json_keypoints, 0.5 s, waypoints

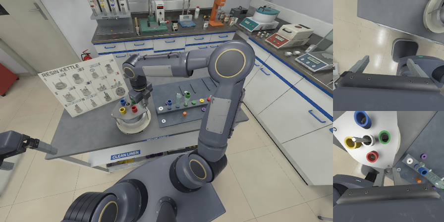R 429 -56 189, 0 0 -100, 52 -85 0, 22. L 271 340 286, 0 0 -100, 0 -100 0, 110. Base. Head -22 55. Camera 39 -26 659, 53 -22 -82, -37 -93 0
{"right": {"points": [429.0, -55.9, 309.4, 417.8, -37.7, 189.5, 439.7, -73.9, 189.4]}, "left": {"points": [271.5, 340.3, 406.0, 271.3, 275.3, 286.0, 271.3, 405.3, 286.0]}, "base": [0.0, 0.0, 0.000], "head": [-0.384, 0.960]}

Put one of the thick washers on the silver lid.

{"right": {"points": [428.3, -56.7, 278.7, 422.9, -48.0, 158.8, 433.3, -65.0, 158.7]}, "base": [0.1, 0.2, 0.000]}
